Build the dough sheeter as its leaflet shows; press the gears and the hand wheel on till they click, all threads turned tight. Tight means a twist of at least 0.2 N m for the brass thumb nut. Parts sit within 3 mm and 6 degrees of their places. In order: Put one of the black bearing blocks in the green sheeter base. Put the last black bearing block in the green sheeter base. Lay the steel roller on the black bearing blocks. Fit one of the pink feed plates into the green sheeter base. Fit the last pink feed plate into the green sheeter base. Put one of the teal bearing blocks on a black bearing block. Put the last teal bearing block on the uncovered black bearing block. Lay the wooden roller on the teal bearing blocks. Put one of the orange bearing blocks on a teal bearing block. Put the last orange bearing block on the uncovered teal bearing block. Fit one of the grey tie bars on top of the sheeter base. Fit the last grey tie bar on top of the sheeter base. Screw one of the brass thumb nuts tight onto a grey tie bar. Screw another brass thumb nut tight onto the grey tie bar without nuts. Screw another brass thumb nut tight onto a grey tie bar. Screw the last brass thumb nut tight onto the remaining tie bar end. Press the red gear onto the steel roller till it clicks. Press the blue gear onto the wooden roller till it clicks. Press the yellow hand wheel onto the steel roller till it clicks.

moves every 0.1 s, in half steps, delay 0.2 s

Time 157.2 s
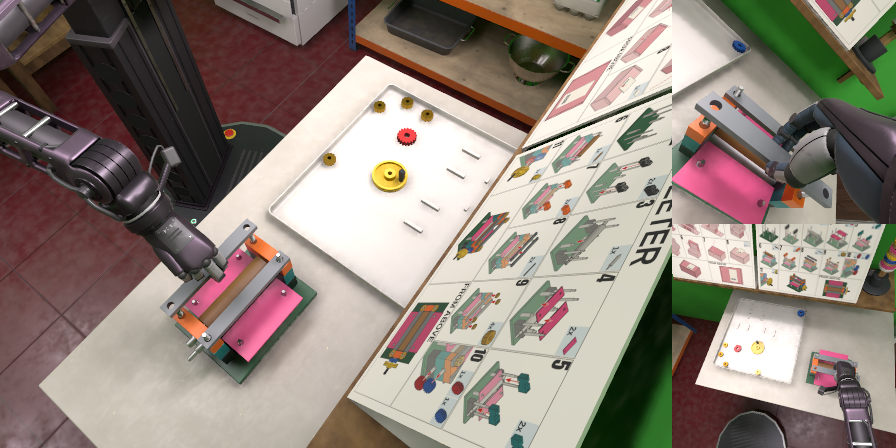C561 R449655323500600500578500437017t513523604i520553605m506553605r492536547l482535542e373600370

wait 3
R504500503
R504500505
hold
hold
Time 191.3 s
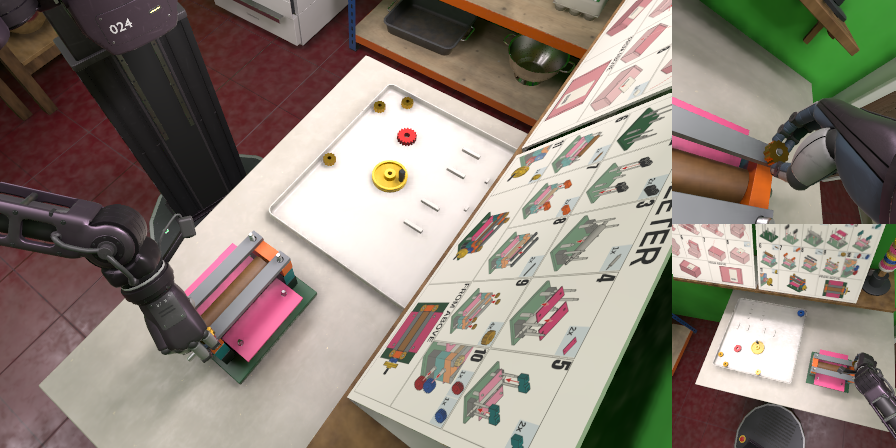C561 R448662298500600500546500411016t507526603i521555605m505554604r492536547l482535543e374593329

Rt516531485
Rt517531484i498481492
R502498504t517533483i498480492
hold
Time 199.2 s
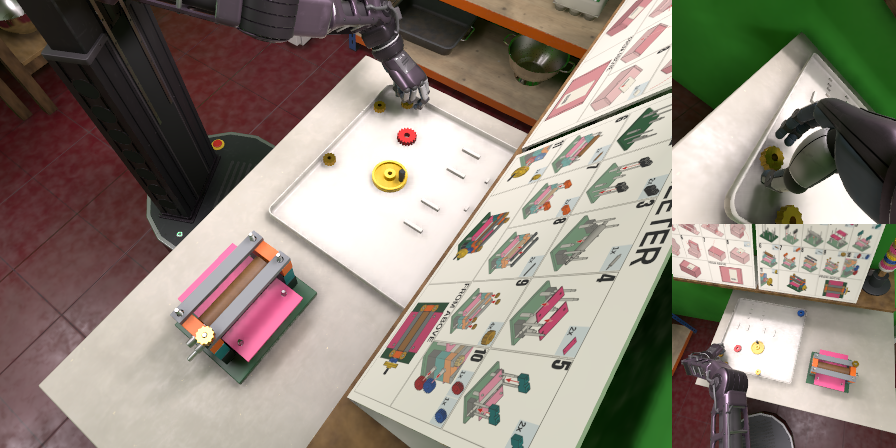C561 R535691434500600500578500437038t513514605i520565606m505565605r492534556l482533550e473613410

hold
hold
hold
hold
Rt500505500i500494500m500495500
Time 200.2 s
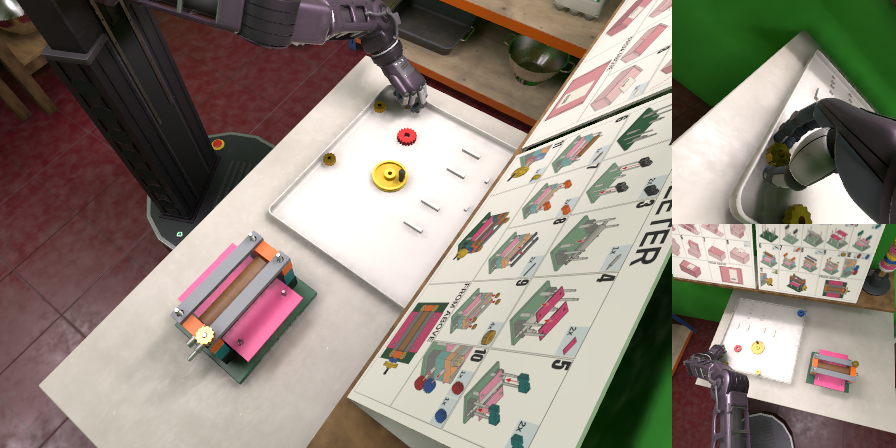C561 R535692434501600500578500437026t513519605i520557606m505559605r492534556l482533550e472614410

Rt499500500i499498500m500494500
Rt500502499i499498499m500499499
Rt501509498i499495498m500497498r500500499
Rt501516496i499493498m500496498r500500497l501500498
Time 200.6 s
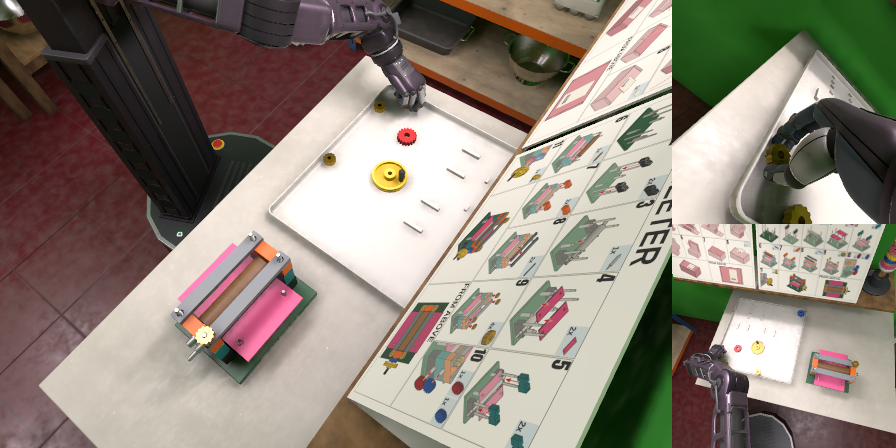C561 R535692434501600500578500437022t512519605i520554606m505555605r492534556l482533550e472614409

R498486501t501514497
R499462503m500495498
R490444489r500500498l501500498
R474440468500496500500i499492498m500494498r500500498
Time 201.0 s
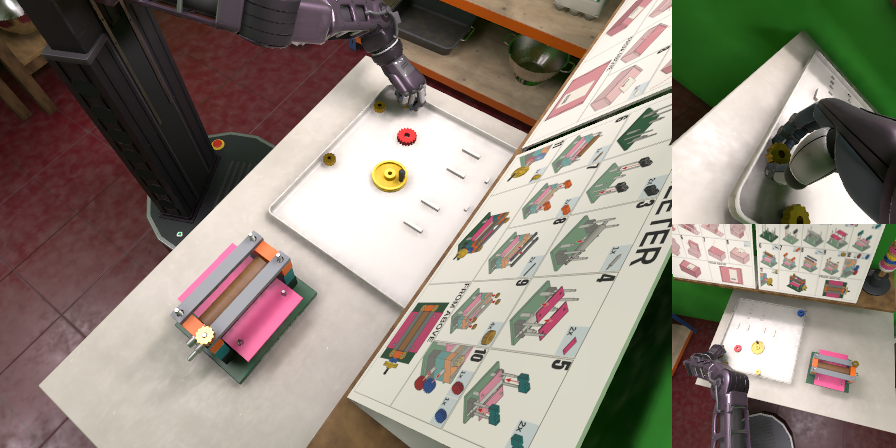C561 R535688434501600500578500437020t513522604i520554606m505555605r492533553l483533548e473612408

R453446445500490500500t501514497m500494498r500500498l500500498
R439458425500486500500t502515495i499491497m500493497r500500498l500500498e465450399
R430466414501484502500t502517495r500500498e451452395
R429470412501484502500i498491497r500500498l500500498e438460395
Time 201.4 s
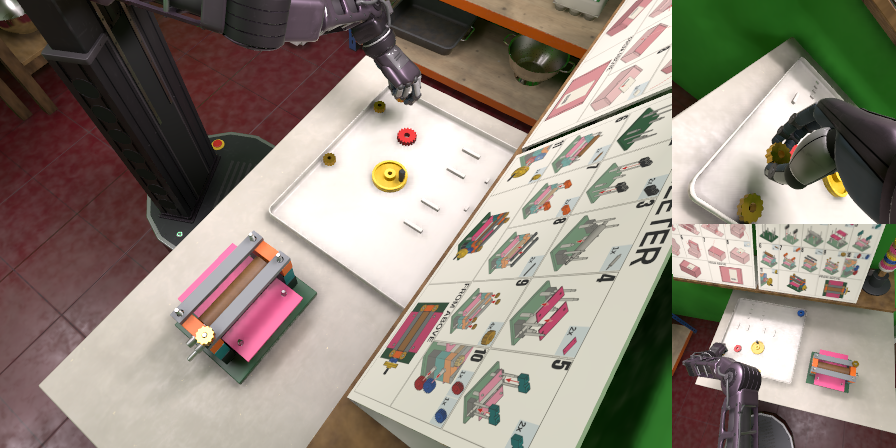C561 R526678422501600500582499443019t513522604i521553606m505555605r492533550l483533545e468602393

R428470411500484500500r500501498e429464399
R426472411498484501500l500501499
R428470415499484503500
R430470414499484503500e396490415
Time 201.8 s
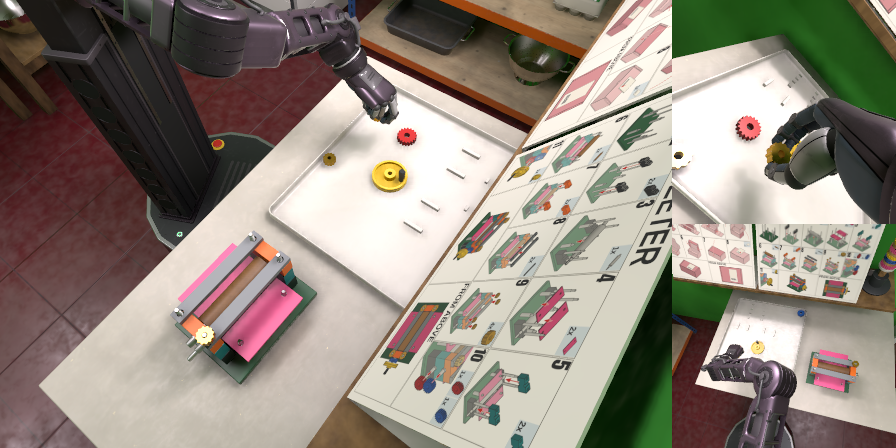C561 R514673406501600500587499451019t513522604i520553605m505554605r492534548l482533544e455595372

R430470411500484500500r499501499l500501499e383494419
R429470412500484500500e372508429
R429468412500484500500e367500440
R430472414500484500500e367504455
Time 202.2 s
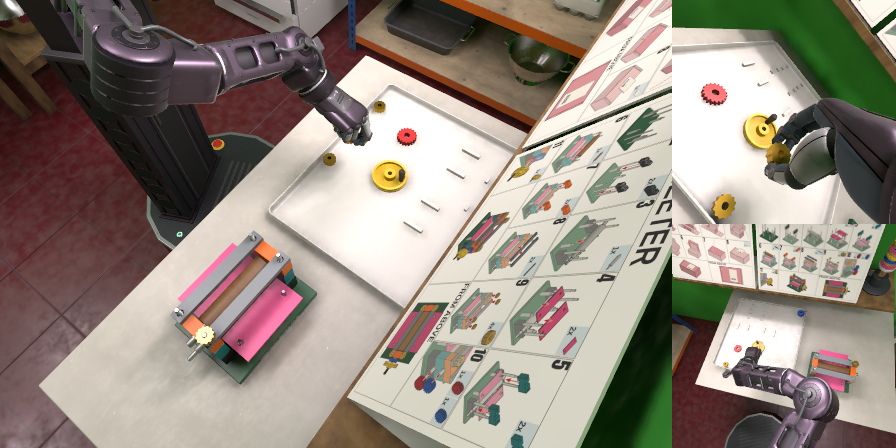C561 R500667388501600500592499461019t513522604i520553605m505554605r491535548l482534543e432593356

R430470411500486500500e364508466
R430472414500486500500
R429470412498484501500r500501499l500501500
R431470413498484501500
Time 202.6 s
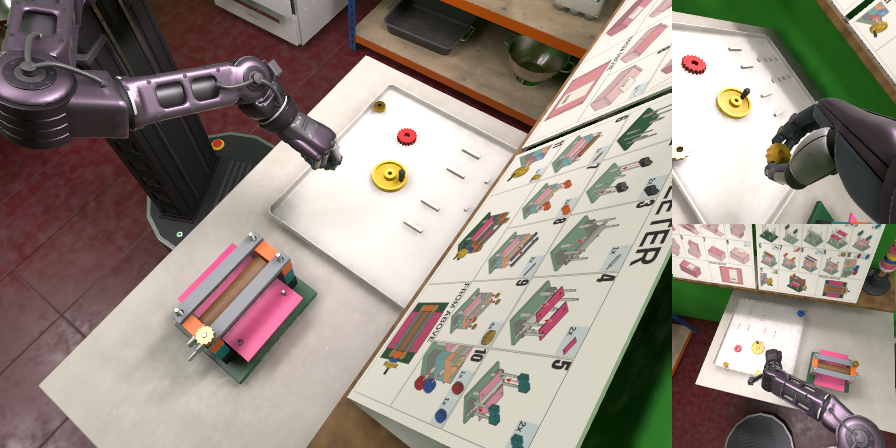C561 R485661370501600501596499471019t513522604i520553605m505554605r491535547l482534543e405595349

R430472411498484501500
R430476411500484500500
R430480411500484500500
R430482410498482501500
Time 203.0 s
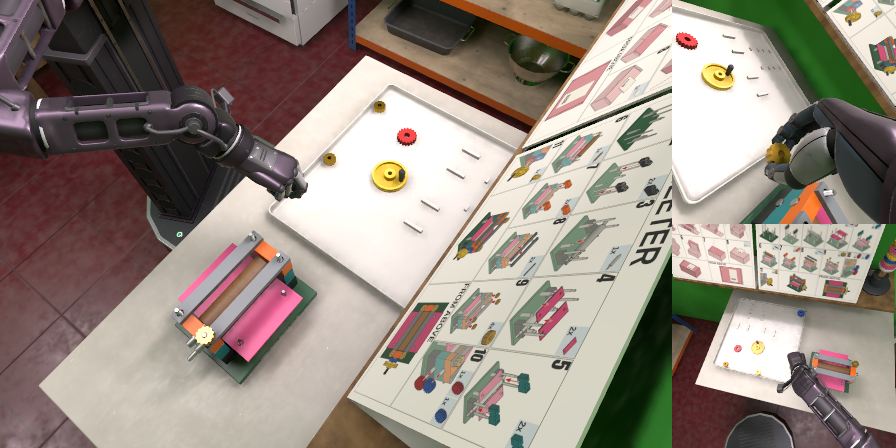C561 R471656353501600501598499482019t513522604i520553605m505554605r491536547l482535543e383599350

R429486412499482503500e447520519
R428488411499482503500e461524517
R430492411498484501500e473520513
R430496411498484501500
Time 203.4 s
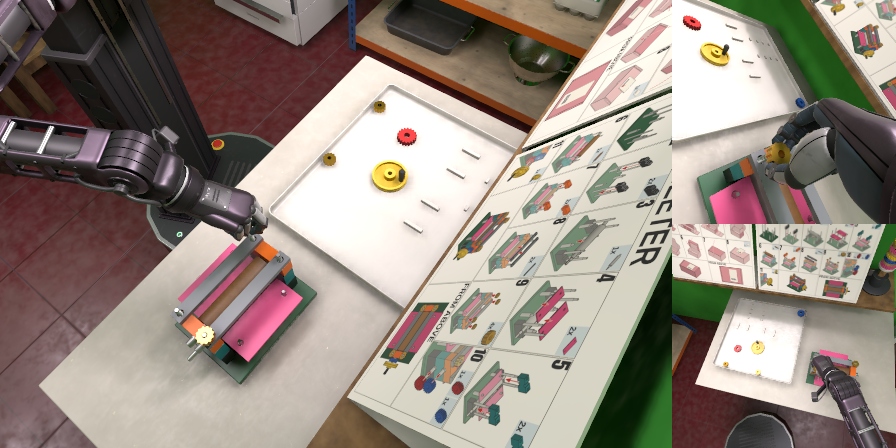C561 R457653334500600501600500493019t513522604i520553605m505554605r491536547l482535543e371603354

R430496410498482501500
R430494411498482501500
R441500424498486501500
R456512446498490501500
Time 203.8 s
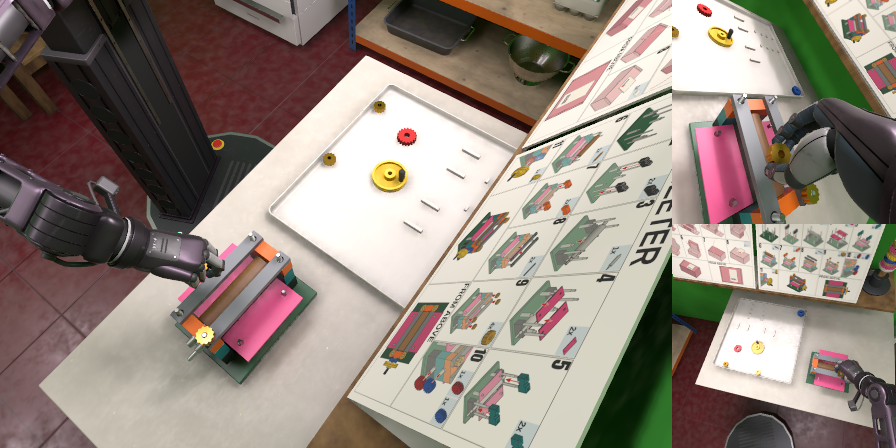C561 R441652313501600501600499506019t513522604i520553605m505554605r491536547l482535543e369604355

R476518469498494501500
R489510487
hold
hold
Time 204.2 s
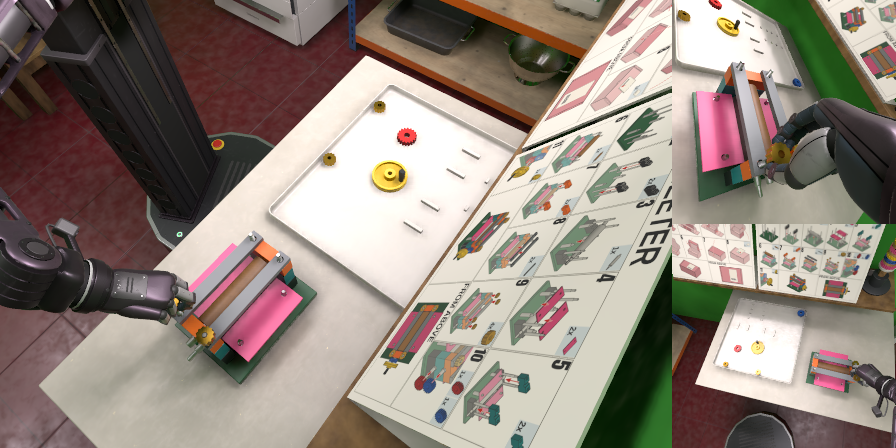C561 R436654307501600501600499510019t513522604i520553605m505554605r491536547l482535543e372604354

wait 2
R502500504
R504500503
R504500503
hold
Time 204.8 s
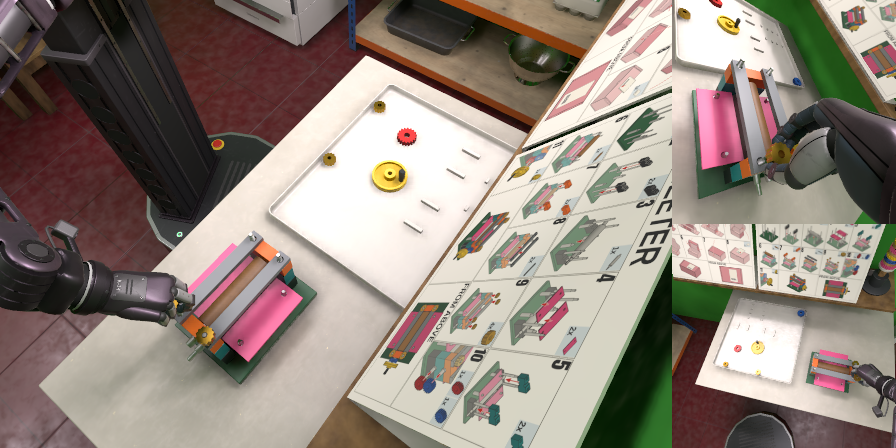C561 R436655307500600500600500509019t513522604i520553605m505554605r491536547l482535543e372604354

hold
R502508504503500501500
R502516504507500501500
R501518502
R501516502
